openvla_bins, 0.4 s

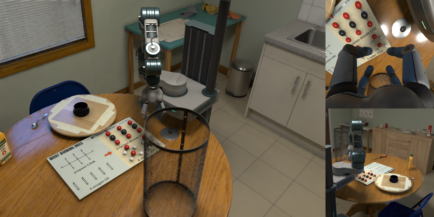R -55 25 1481, -5 79 61, 83 37 -42, 60, tips 0 -40 157, 39 0 158, 0 39 157, -40 0 158. Base. Camera 1135, 5 -80 -60

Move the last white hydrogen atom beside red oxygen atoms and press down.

done
